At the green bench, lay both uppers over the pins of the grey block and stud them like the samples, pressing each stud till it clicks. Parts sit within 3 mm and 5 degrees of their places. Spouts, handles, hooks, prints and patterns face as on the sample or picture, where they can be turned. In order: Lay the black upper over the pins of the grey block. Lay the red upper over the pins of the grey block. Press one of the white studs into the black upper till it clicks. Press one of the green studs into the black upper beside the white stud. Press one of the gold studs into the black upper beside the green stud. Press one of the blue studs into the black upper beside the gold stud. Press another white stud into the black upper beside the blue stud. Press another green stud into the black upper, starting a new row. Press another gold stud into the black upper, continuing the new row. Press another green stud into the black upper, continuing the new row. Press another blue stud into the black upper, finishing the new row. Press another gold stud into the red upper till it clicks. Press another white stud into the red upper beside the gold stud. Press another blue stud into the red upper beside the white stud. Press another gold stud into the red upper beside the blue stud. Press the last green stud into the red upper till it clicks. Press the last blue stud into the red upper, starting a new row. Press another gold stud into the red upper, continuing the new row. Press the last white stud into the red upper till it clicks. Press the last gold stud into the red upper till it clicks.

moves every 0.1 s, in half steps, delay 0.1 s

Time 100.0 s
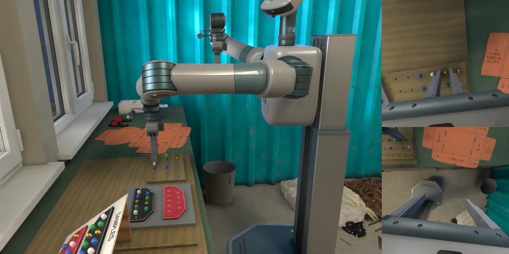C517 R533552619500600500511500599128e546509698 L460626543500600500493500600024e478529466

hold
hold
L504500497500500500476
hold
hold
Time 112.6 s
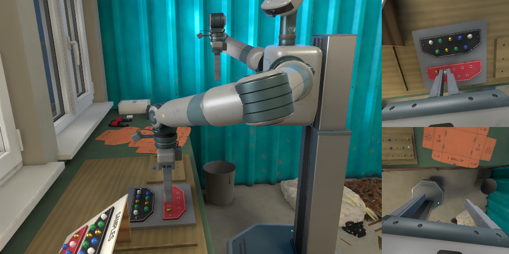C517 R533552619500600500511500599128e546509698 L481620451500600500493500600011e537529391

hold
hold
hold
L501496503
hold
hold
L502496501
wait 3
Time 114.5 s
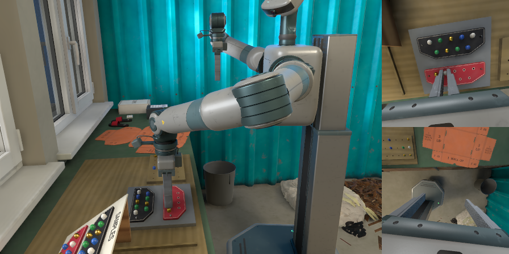C517 R534551619500600500511500599128e546509698 L480625451500600500493500600011e536530392

hold
hold
hold
hold
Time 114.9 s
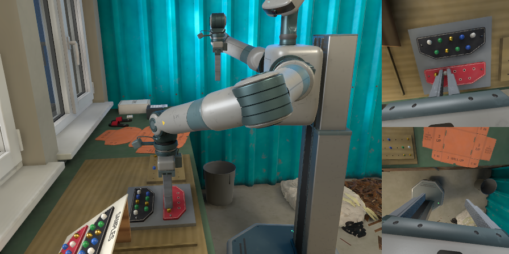C517 R534552619500600500511500599128e546510698 L480625451500600500493500600012e535531392

L504518497
L503506499
L502502501
L502498501500500500510
L502498501500500500509
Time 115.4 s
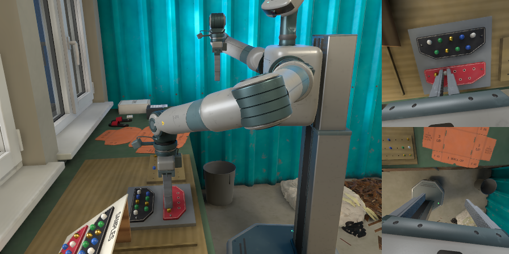C517 R533552619500600500511500599128e546510698 L480625451500600500493500600012e535531392

hold
hold
L502494501
L502476505
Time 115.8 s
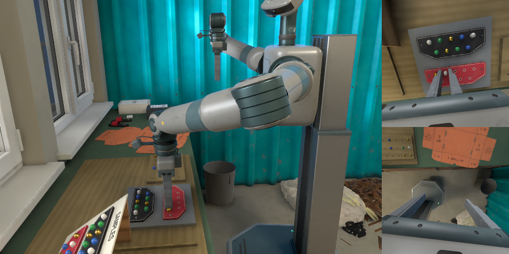C517 R533551619500600500511500599128e546509698 L480625451500600500493500600020e535531392

L499456515500500500504e494480504
L490452546e466472519
L480460580e429470543
L471478611500502500500e401472562
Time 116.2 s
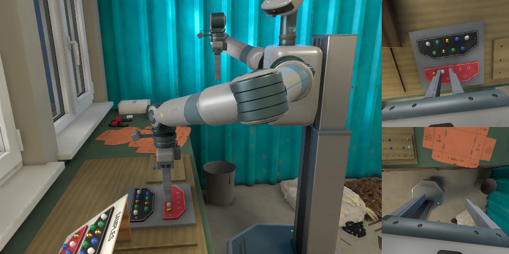C517 R534551619500600500511500599128e546509698 L479619455500600500493500600024e534528392

L467488627e390474576
L466496633
L466496633
L466498633
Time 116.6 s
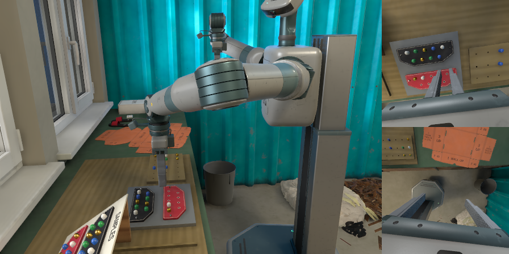C517 R533552619500600500511500599128e546510698 L473617476500600500493500600024e517524404

L468498634e401488607
L466498633
L466498633
L467500631
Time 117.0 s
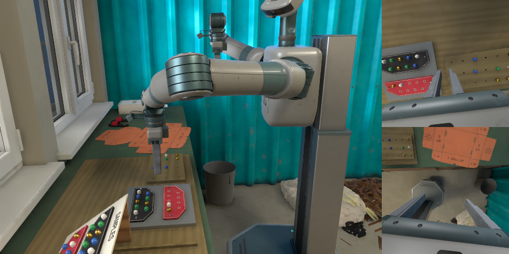C517 R533552619500600500511500599128e546510698 L467617498500600500493500600024e500522421

L469504628
L474514605e444508602
L481526578e459518576
L489534544e475520550
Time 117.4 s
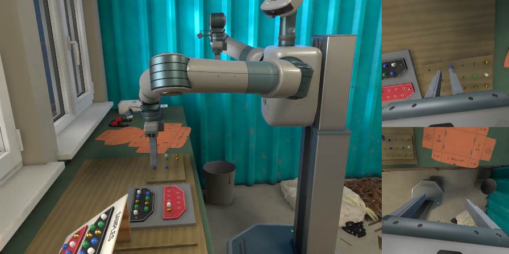C517 R533552619500600500511500599128e546509698 L462619519500600500494500600024e488523440

L497536519
L500530504
L501522498
L501514498
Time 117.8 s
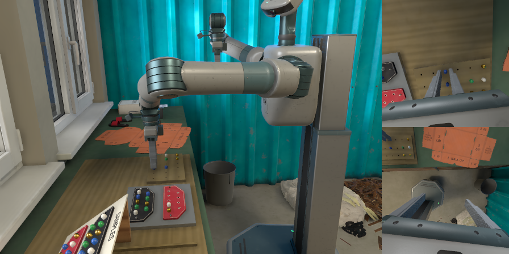C517 R533552619500600500511500599128e546509698 L461624522500600500493500600024e485526447

hold
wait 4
L503500499
L504500497
hold
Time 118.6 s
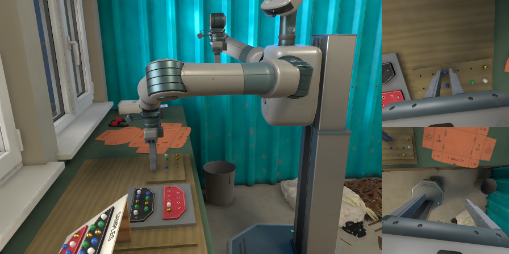C517 R533552619500600500511500599128e546509698 L461626522500600500494500600024e485527446

hold
L501498498
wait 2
L501498498500500500476
hold
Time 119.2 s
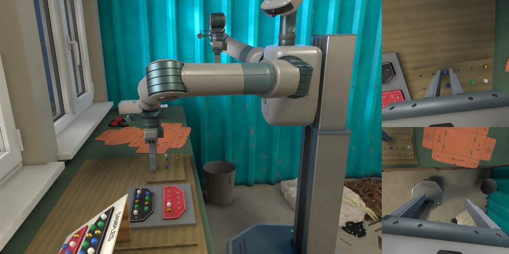C517 R533552619500600500511500599128e546509698 L461626522500600500494500600024e485527446

hold
hold
L503484495
L505458491
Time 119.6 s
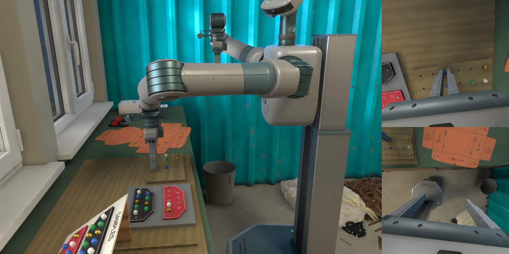C517 R533552619500600500511500599128e546509698 L461626522500600500494500600011e485527446

L512442468
L522442435
L531460399e551476407
L536478375e567484390
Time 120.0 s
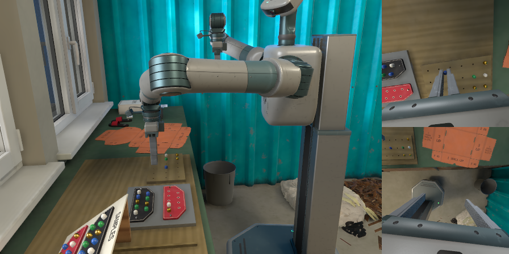C517 R533552619500600500511500599128e546509698 L463618516500600500494500600011e487523441

L540490363
L543498362
L543498362
L543500362
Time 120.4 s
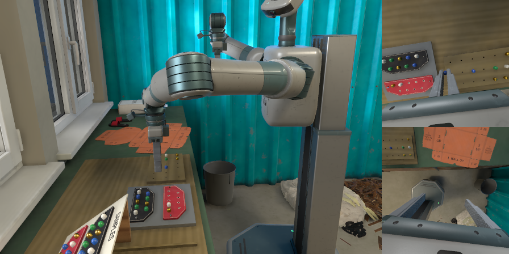C517 R533552619500600500511500599128e546510698 L470616490500600501494499600011e504522416

L544500361e605512399
L544500361e610514406
L541506375e602514422
L532514397
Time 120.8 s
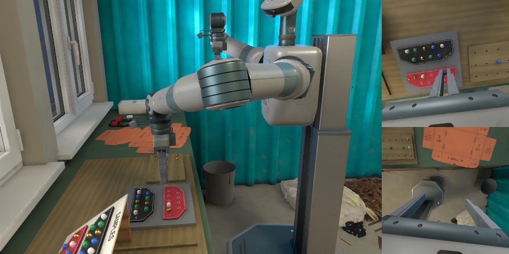C517 R533551619500600500511500599128e546509698 L477616467500600501494499600011e523525399

L522518430
L512514463
hold
L503504499
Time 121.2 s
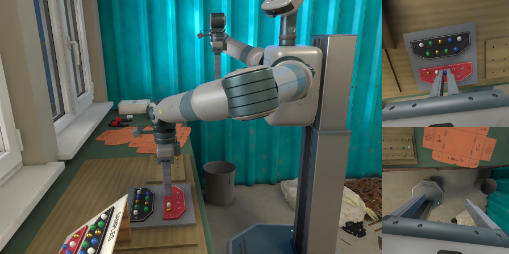C517 R533552619500600500511500599128e546509698 L480619458500600500494500600011e530527395

L502500501
hold
hold
L502510501
L504522502
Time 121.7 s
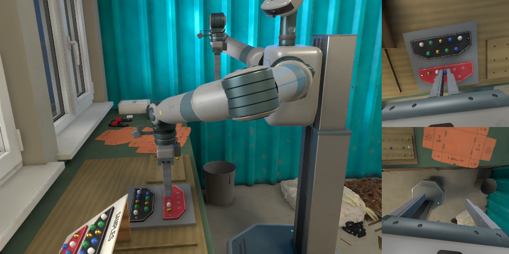C517 R533552619500600500511500599128e546509698 L480619458500600500494500600011e531527394

L504526502
L502520501
L502518501
L503520499
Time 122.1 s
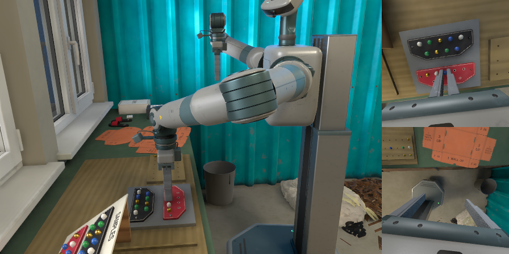C517 R533552619500600500511500599128e546509698 L480624458500600500494500600011e530529395

L504526497
L504536496
L505536494
hold
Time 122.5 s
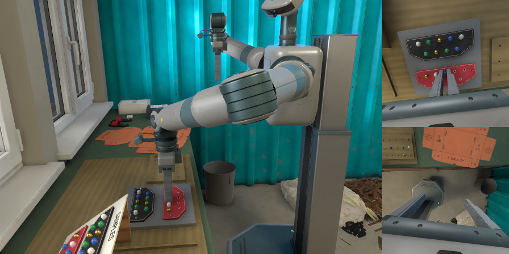C517 R534552619500600500511500599128e546509698 L480625459500600500494500600011e529529395

L505532494500498500500
hold
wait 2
L504518497
L503506499
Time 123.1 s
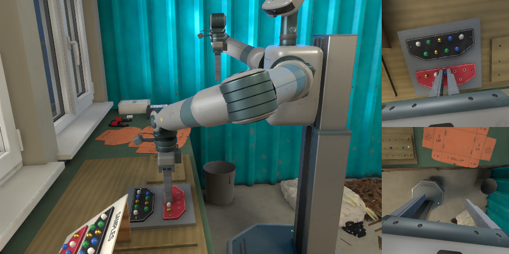C517 R534552619500600500511500599128e546510698 L480625459500600500494500600011e529530395

L502502501
L502498501500498500510
L502498501500500500509
hold
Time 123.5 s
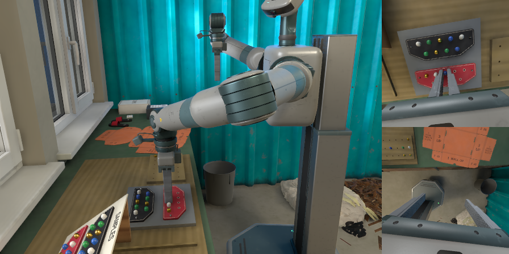C517 R533552619500600500511500599128e546510698 L480625459500600500493500600021e529530395

hold
L503494499
L503476504
L502456514500500500504e496480503
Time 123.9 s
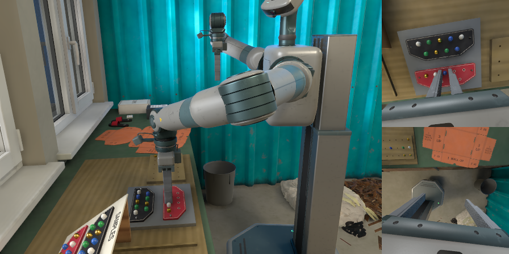C517 R533551619500600500511500599128e546509698 L480625458500600500493500600020e529530395

L502452548e469472520
L504462585e439470541
L507478615e413476561
L507488632e397480580
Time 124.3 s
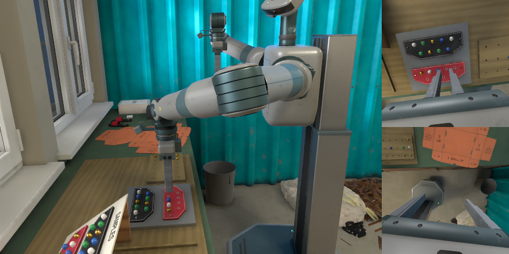C517 R534551619500600500511500599128e546509698 L480618467500600500493500600024e526526397

L508496639e393484592
L507498640e394486599
L508500639e399494606
L507498640502500501500e406492611
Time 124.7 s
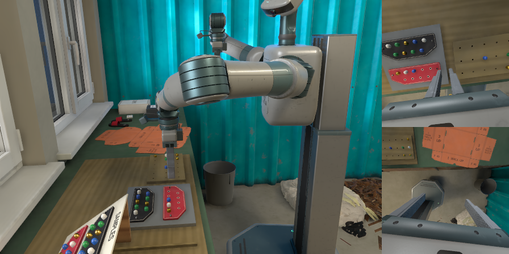C517 R533552619500600500511500599128e546509698 L481617490500600499493501600024e508523412

L508500639e412496621
L508498639e419496625
L508498639e426500628
L508498639e434504630
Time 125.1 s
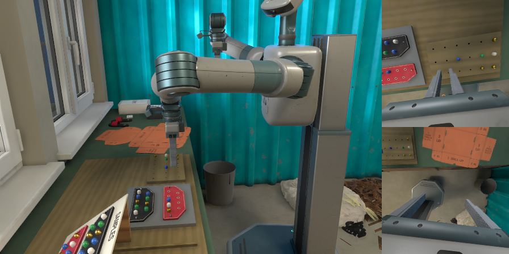C517 R533552619500600500511500599128e546509698 L482617514500600499493501600024e493521432

L508500639e442508632
L506504633e452508630
L507514611
L507526580
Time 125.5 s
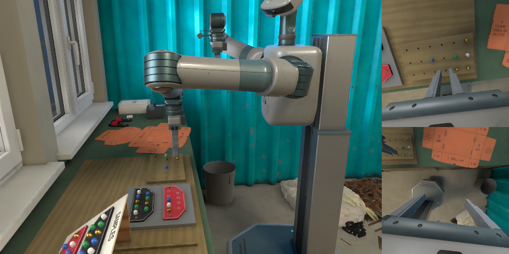C517 R533552619500600500511500599128e546509698 L483618537500600499493501600024e482522455

L504534545
L502536519
L501532503
L501524498
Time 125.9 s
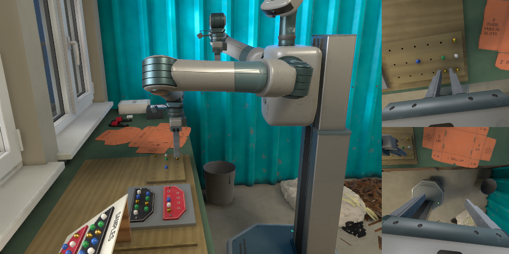C517 R533552619500600500511500599128e546509698 L483624545500600500493500600024e479527466

L501514498
hold
hold
hold
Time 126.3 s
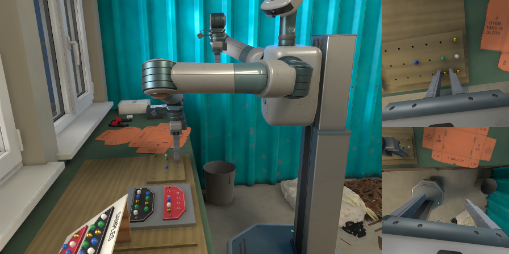C517 R533552619500600500511500599128e546509698 L483626545500600500493500600024e478528466

L503498499500500500476
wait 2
L501500498
L502494496
L502472492
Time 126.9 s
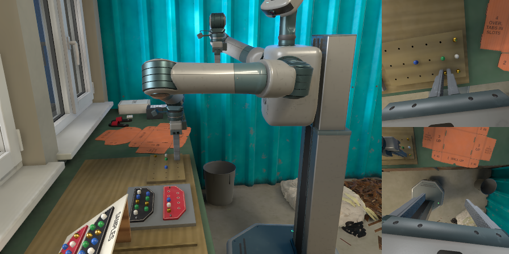C517 R533552619500600500511500599128e546509698 L483626545500600500493500600011e478528466

L500448482
L499440448
L498450411e529462412
L496470379e541472384
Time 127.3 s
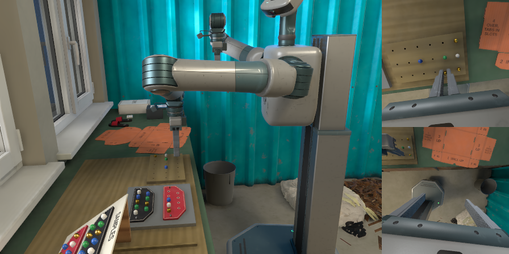C517 R533552619500600500511500599128e546509698 L483619541500600500493500600011e481523458

L495484363
L497496355
L495498354
L495500354
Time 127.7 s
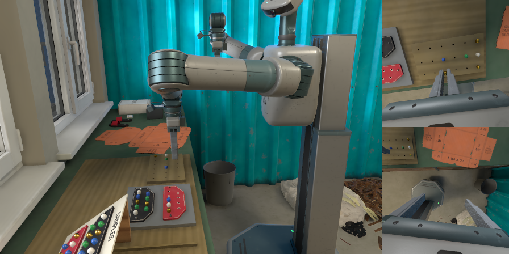C517 R533552619500600500511500599128e546509698 L482616518500600501493499600011e491521435

L495498354e586504375
L495498354e593502383
L495498354e599506389
L495500354e602516397
